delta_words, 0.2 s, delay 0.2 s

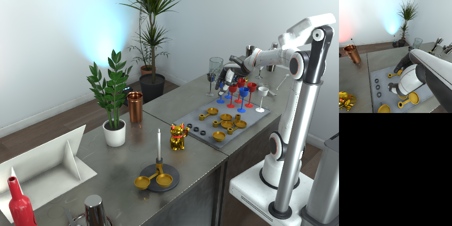R 266 847 1608, -46 89 -7, -12 2 99, 25, tips 21 34 177, 22 99 178, 9 62 105, -14 57 94, -31 55 84. Base. Camera 1115, 0 53 85, 100 0 0

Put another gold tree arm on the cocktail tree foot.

R right 8 down 108 away 36 ccw 6 close 1t500500500i500499500m500500500r500500500l501500500 B500500500
